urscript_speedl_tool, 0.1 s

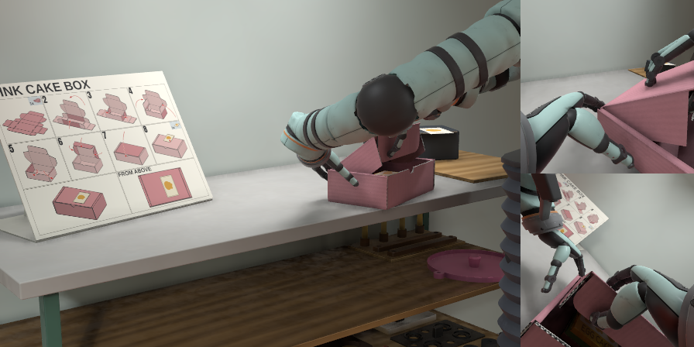R 238 270 1610, -34 93 17, -72 -37 59, 43, tips 12 13 104, 18 68 105, 3 68 105. L 159 330 1592, 66 68 32, 43 0 -90, 80, tips 13 7 104, 17 -86 105, 3 -85 105. Base. Camera 385, 0 20 98, 100 2 0

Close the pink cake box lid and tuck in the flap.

speedl(in_tool([-0.001, -0.002, 0.007, -0.01, 0.04, -0.04]), a=5) # right
rq_move(132) # right
set_thumb([0.000, 0.000, 0.000]) # right
set_index([0.000, 0.000, 0.000]) # right
set_middle([0.000, 0.000, 0.000]) # right
speedl(in_tool([0.000, 0.000, 0.000, 0.00, 0.00, 0.00]), a=5) # left
rq_move(15) # left
set_thumb([0.000, 0.000, 0.000]) # left
set_index([0.001, 0.013, 0.003]) # left
set_middle([0.000, 0.000, 0.000]) # left
set_base([0.000, 0.000, 0.00])
